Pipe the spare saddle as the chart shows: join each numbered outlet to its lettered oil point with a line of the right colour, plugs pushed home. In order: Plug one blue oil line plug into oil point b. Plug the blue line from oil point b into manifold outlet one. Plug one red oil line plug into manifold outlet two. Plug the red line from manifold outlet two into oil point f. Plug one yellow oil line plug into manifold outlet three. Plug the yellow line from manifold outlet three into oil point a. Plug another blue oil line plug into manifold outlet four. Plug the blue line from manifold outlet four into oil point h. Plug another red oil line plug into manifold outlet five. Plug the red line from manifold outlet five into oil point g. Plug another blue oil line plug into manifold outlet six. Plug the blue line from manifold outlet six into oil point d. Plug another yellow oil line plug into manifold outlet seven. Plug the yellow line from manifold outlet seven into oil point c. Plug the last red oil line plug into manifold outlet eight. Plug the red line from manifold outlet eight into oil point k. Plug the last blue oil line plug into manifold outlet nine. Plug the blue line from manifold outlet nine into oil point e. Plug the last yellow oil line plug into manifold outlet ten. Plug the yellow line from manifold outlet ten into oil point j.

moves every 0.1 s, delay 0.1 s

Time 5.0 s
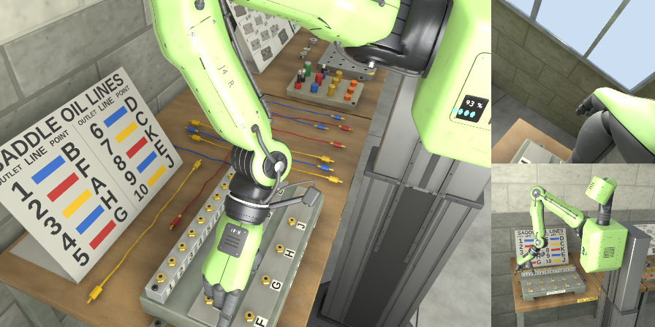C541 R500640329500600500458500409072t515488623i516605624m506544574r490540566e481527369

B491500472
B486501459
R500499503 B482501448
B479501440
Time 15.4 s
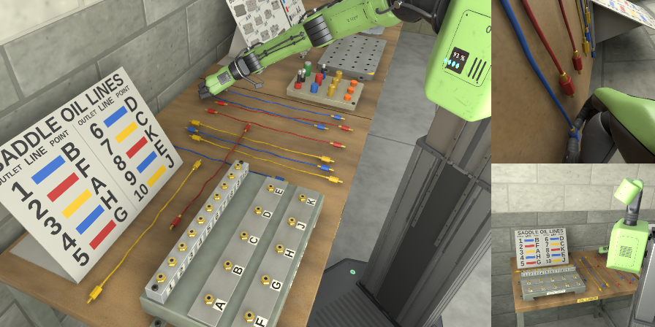C541 R470682550442566549435500424005t517532607i518561609m506543574r490540566e557605512

R501503501501500500500t501502499i501496498
R501502500502497502500m500500497r500500497
R501501500503495504500m500500497r500501498
R501501500502496503500i500497500r500501498
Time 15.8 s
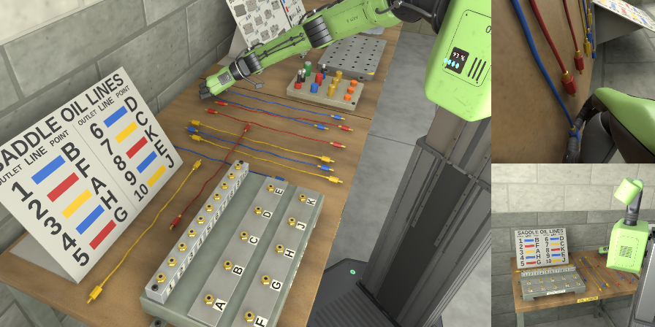C541 R470682550440563548437500422004t517532606i518560607m506544571r490540563e557606512

hold
hold
hold
Rt501506498i501493497
R500499500500499500500t502513494i503487493m500500499r500500499
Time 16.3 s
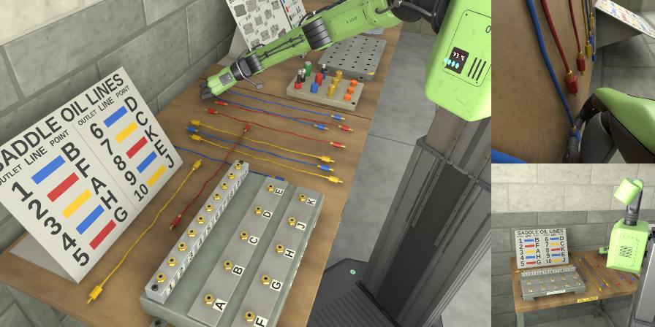C541 R470682550437562548439500421004t517533606i518560608m506544569r490541561e556607511

R502488500498495497500t502519489i504482488m500500497r500501498
R504475497494490495500t502517491i503484490r500501497
R504464488488486495500t501515493i500486492m500500497
R504461478483483495500t502513493i502487493m500500497r500501497
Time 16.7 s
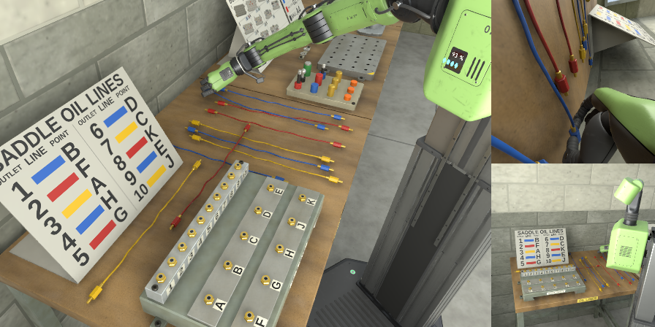C541 R470677550437566541445499416002t518534606i519559608m506544566r490542559e558601515

R504459469481481495500t501515492i502486492m500501498
R505458463479480495500t502516491i499484490m500501498r500501498
R507456461479479494500t503517490i499483488m500501499
R509454461480479493500t504519489i503481487
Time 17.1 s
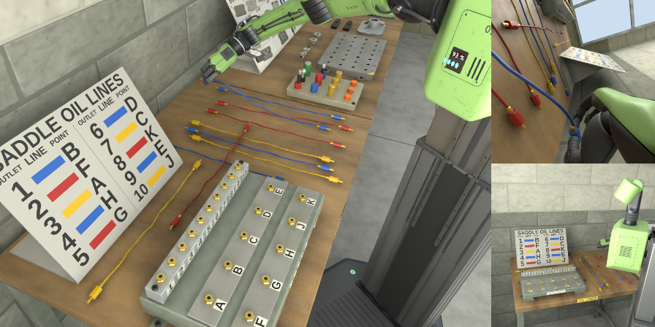C541 R472661537436577504468478408002t516535606i520559609m506544564r490543556e555590519

R510452459481479491500t504519488
R512452458481478490500
R514453458482478489500
R515454458484477489500
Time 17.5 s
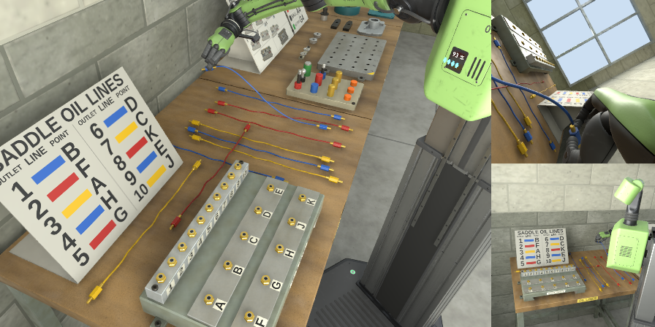C541 R477641518451580464492455411002t518534607i518558608m506545563r490543556e549581520

R516455457485476490500
R516456457485476490500
R518457456486476490500
R519458455487475490500
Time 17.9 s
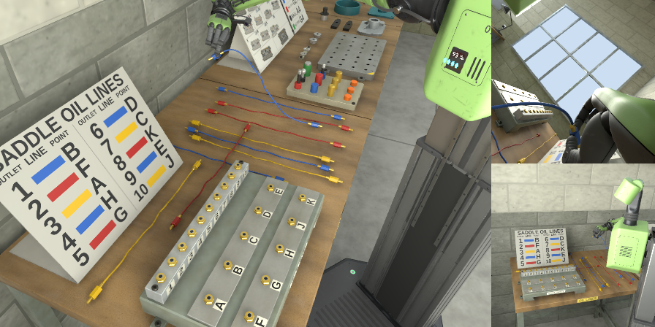C541 R484623500481574436511437423002t519534607i518558608m506545563r490543556e544574518

R521460455488474492500
R523462454489474494500
R524466452489475496500
R525468450489477498500
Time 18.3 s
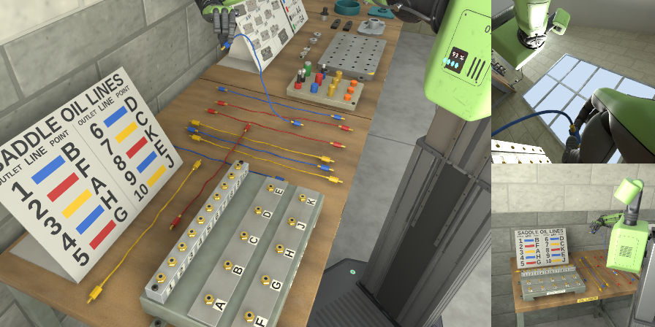C541 R494605480516562424528423443002t519534607i518558608m506545563r490543556e540568517

R527471450488479501500
R529474450487482503500
R529479452488486504500
R527482456488490504500
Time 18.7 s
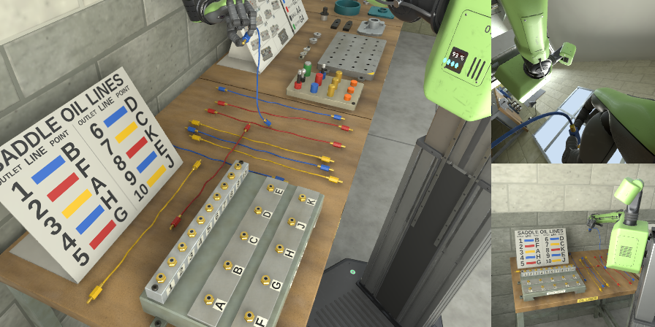C541 R507593459541550424543416468002t519534607i518558608m506545563r490543556e539568516

R521486464490494504500
R516490473492497503500
R508495485495499502500
R502499494t501518489i504483489
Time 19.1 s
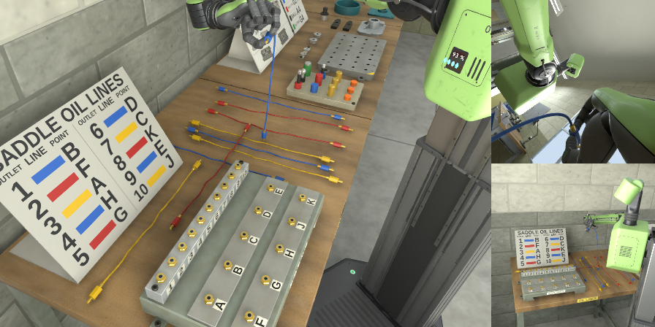C541 R517586444547542423550415485002t519534607i518558608m506545563r490543556e540572516

Rt500516490i503485490
Rt499512493i502489493m500501499r500500499
Rt500509495i502491495
Rt500509495
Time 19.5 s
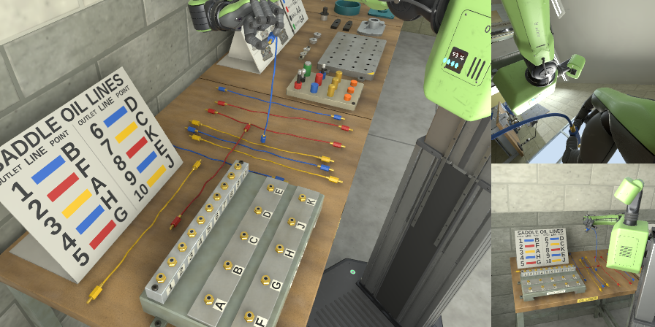C541 R518586442547541422551415486002t518534607i519558608m506545563r490543556e540573516

hold
hold
hold
hold
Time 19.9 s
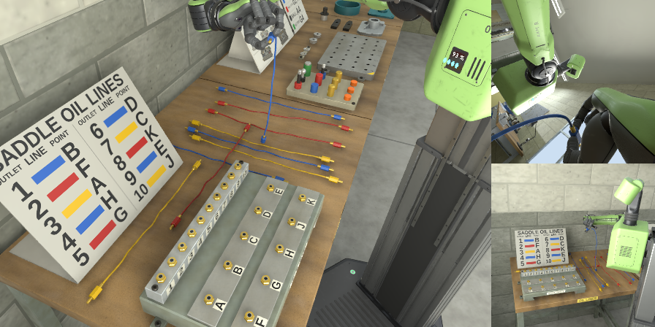C541 R518586442547541422551415486003t517534606i519558609m506546562r490543555e540573516

hold
B500500501
B500500510
B500500526
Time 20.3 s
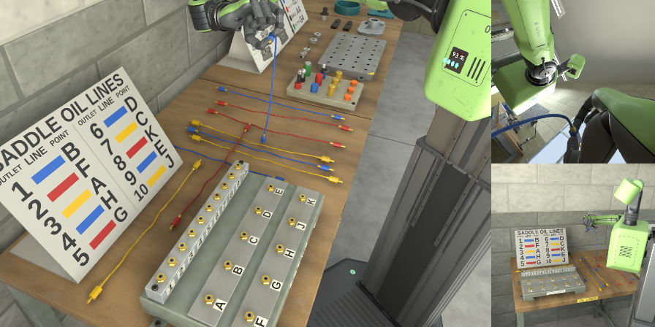C541 R518586442547541422551415486003t517534606i519558609m506546562r490543555e540573516

B500500544
R500500497500500500500 B500500557
B500500564
B500500564
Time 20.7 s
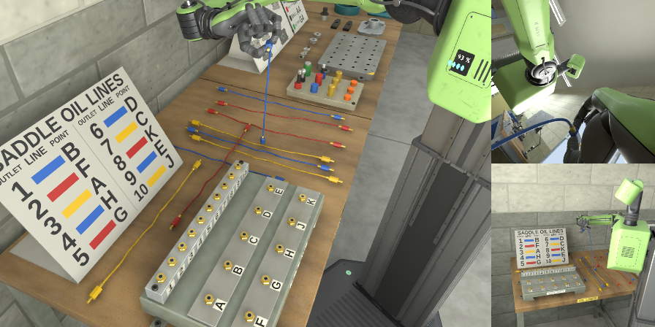C541 R516586430555541427552415492003t517534606i519558609m506546562r490543555e529574506

B500500557
B500500545
R500500501 B500500529
hold
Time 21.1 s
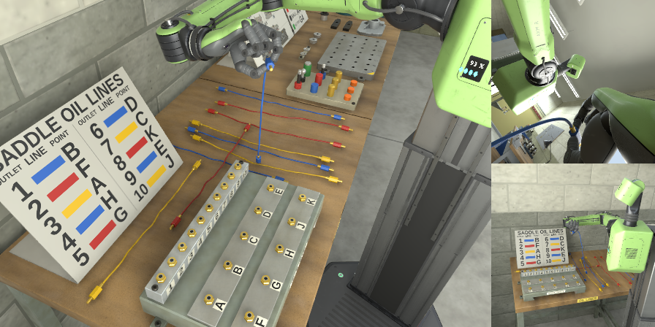C541 R516586411567541438553415501003t517534606i519558609m506546562r490543555e516574488

hold
R500500501t502509495m500499501r500500501
hold
hold
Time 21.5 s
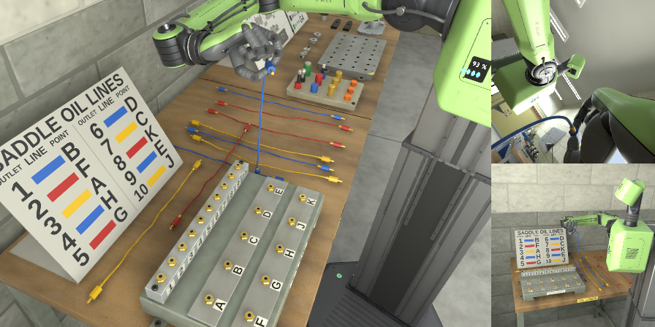C541 R516586409568541439553415502003t517534606i519558609m506546562r490543555e515574486

hold
hold
hold
hold
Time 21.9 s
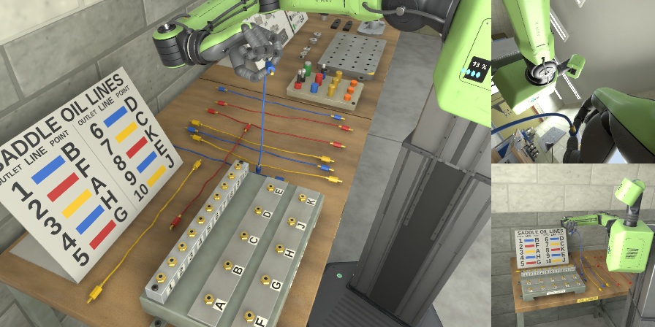C541 R515586409568541439553415502003t517534606i519558609m506545563r490543556e515574486

hold
hold
hold
hold
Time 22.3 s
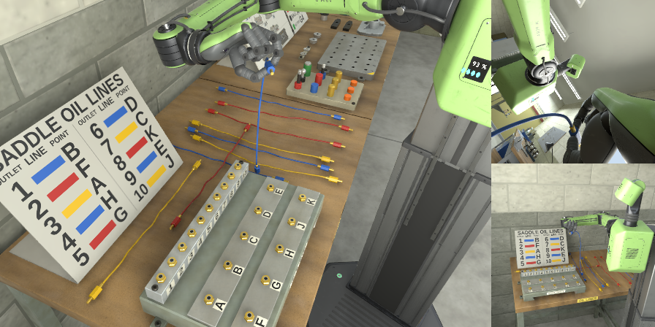C541 R515586409568541439553415502003t517534606i519558609m506545563r490543556e515574486

hold
hold
hold
hold
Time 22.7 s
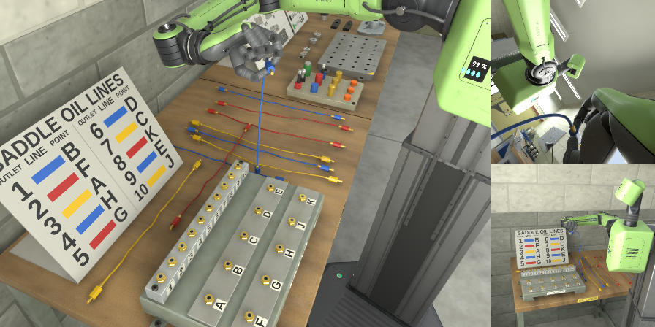C541 R516586409568541439553415502003t517534606i519558609m506545563r490543556e515574486

Rt503509496
R501501497501501499500
R504506487502505495500
R508512476504510490500
